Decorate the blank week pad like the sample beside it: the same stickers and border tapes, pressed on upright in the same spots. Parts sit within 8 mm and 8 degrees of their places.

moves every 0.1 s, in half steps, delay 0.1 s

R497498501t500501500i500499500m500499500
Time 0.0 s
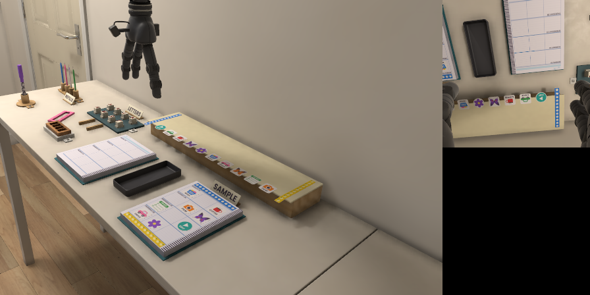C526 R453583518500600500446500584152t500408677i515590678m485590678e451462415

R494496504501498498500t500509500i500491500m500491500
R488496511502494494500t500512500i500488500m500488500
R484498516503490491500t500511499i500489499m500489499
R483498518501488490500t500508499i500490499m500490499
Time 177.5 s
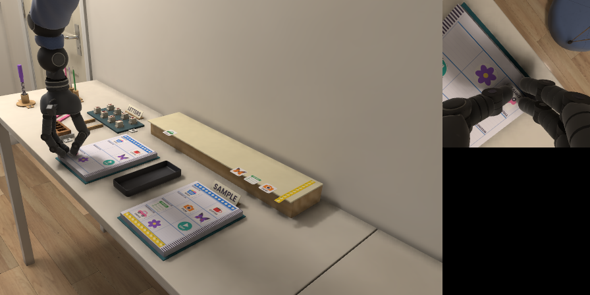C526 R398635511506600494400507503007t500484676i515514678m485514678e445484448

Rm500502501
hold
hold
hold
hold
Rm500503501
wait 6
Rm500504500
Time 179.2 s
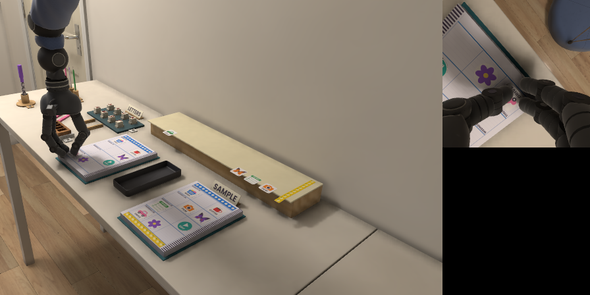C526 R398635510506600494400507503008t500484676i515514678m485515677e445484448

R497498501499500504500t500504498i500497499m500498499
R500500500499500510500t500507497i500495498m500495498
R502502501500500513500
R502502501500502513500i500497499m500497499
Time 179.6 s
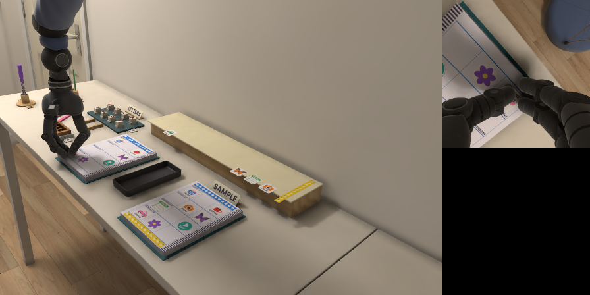C526 R398635510502600493400502503000t500489674i515511676m485512676e446485446

R498500499499502510500t500499500i500501500m500500501
R496500501499500508500t500494502i500506501m500504501
R493500502500500506500t500489503i500510502m500508502
R491500501500500506500t500489503i500509502m500509502
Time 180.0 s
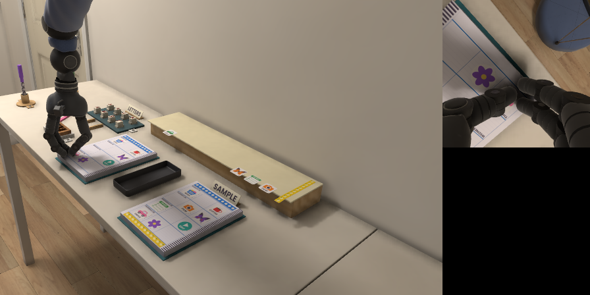C526 R398635510494600493400494504001t500489674i515513677m485512676e449487441

R494494500500500506500t500488503m500507501
R497486501501500504500t500489503
R499486502t500491502m500501500
R498492499499500502500t500499500
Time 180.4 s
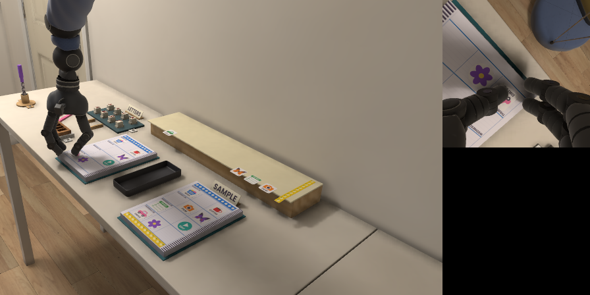C526 R398634511490599493401491504021t500476677i515520678m485520678e450487439

R496504499t500502499
R497518501t500504499
R497516501
hold
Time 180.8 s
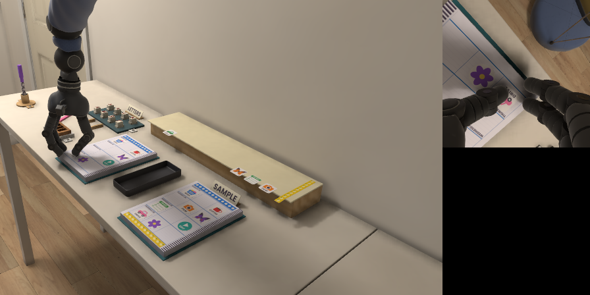C526 R398635510490599493401490504019t500478676i515520678m485520678e450488439

Rt500500501
Rt500500502
Rt500499502i500498500m500498500
R489498501t500503501i500496500m500496500e500502500
R487486500t500500501i500499500m500499500e502490494
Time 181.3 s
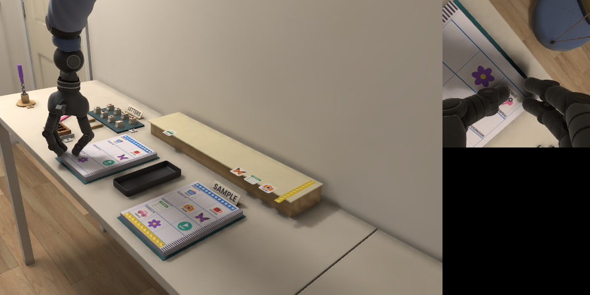C526 R398635510491599493400491504018t500479676i515519678m485519678e450488439

R504468495503498499500t500509497i500493498m500494498e505478480
R532450486504496493500t500516493i500487495m500488495e505458468
R559450476503496491500t500501500i500499500m500500501e509454455
R575462471504494489500t500499501i500501501m500501501e511460449
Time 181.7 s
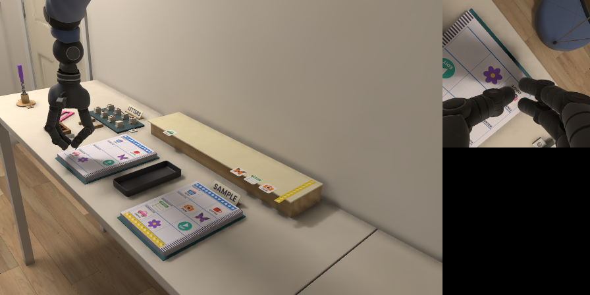C526 R402627508494600495400494502000t500490673i515510675m485511675e450482436

R587476468505494487500t500492504i500506503m500505503e512468447
R591484468505492485500m500502501
R590488465506492483500
R588488465506494483500e521510431
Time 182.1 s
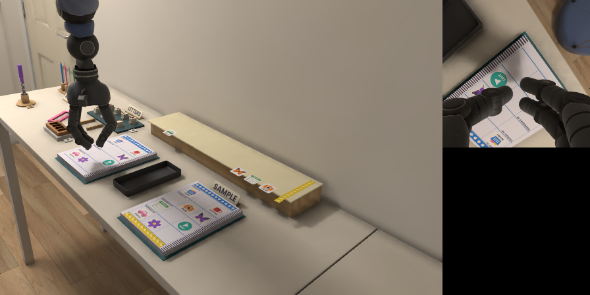C526 R422623501504600499400504497009t500483676i515515678m485515678e453474423

R591490463506494483500i500501500e524522424
R591492461503492484500e527538414
R591492461503492484500e525538415
R589494461506494483500e515518425
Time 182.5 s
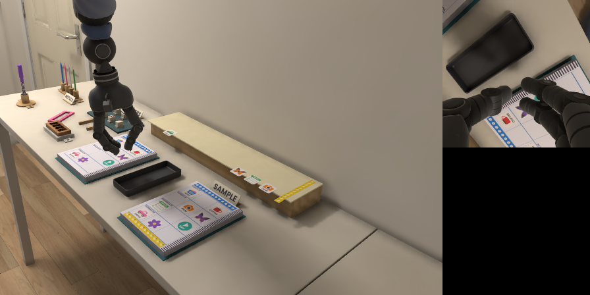C526 R443621493515599503402515491010t500483677i515516678m485516678e458477406

R589494463506494483500
R588492465505494485500e508512427
R590492465505494485500e512538415
R591494461506494483500
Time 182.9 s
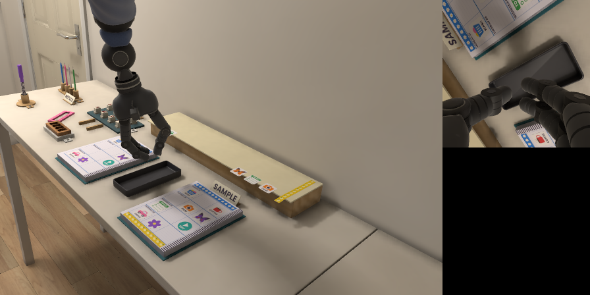C526 R465620484526596508404526487010t500483677i515516678m485516678e460480389

R591496461506494483500
R590494465506492483500
R589494469506492483500e500538424
R591494468506494483500e499548422
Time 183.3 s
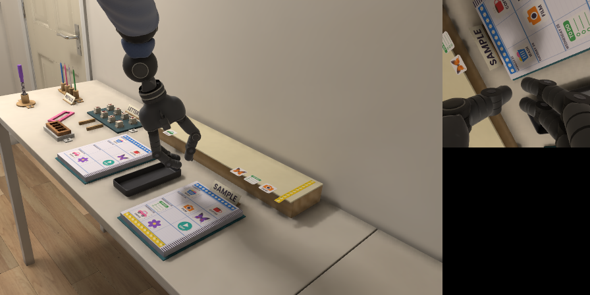C526 R486619476536592514409538483010t500483677i515516678m485516678e461485373

R593498468506492481500e495536427
R596496473509492480500e493522439
R587498479509492480500
R577498486508492477500
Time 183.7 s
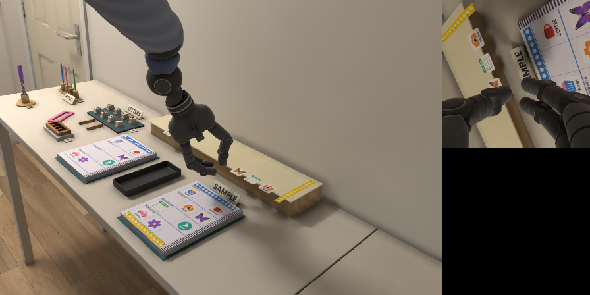C526 R507619470547586520416550481010t500483677i515516678m485516678e461492358

R559512493508494477500
R539530498510498478500e500562470
R523538500508502482500e501570477
R515532501505502485500e501554490
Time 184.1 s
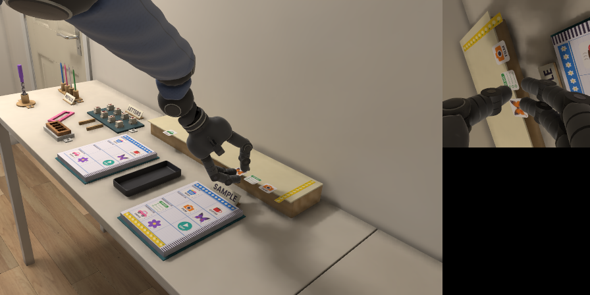C526 R520624468559577526425563481010t500483677i515516678m485516678e460499351

R506516502503500491500e503528497
Re501510498
R495496502
hold
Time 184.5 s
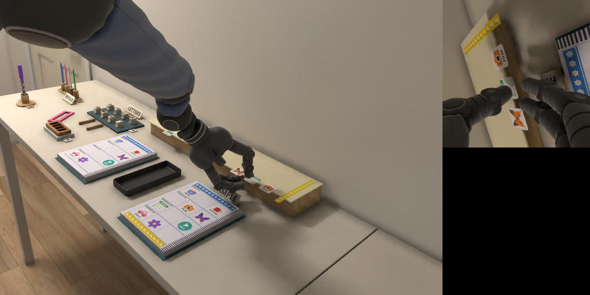C526 R522627468563573527429568482010t500483677i515516678m485516678e460505349

hold
R501498503
R505500504503500499500
R503498503
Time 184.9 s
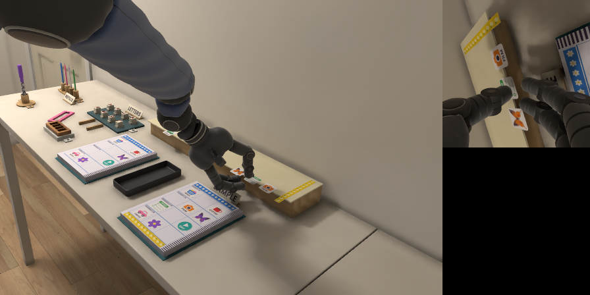C526 R523628468563573527429568483010t500483677i515516678m485516678e460505349

R502496501
R502492501
R501492503
R501490503
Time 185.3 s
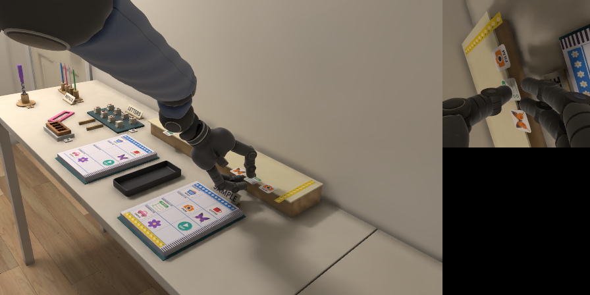C526 R524627468563572528429568483010t500483677i515516678m485516678e460506349

R500490500
R500490500
R502488501
R502486501
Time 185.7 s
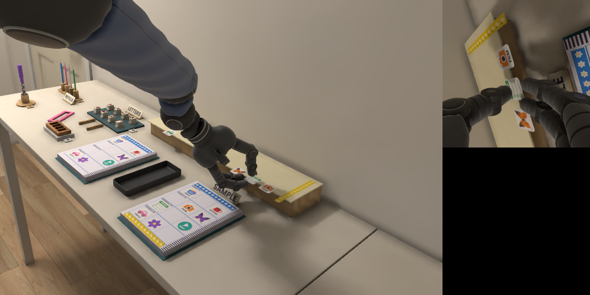C526 R524626468563573528429568483011t500483677i515516678m485516678e460505349

R500482500
R497472501
R495462502
R491454501
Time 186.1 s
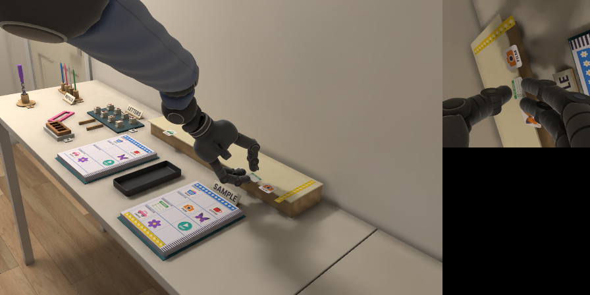C526 R525622468563572528429568483011t500483677i515516678m485516678e459504348

R487448500t500502500i500498500m500498500e499476496
R473456499499502504500t500503499i500498499m500498499
R451466500496502507500t500501500i500499500m500499500
R432480508496504507500m500499500
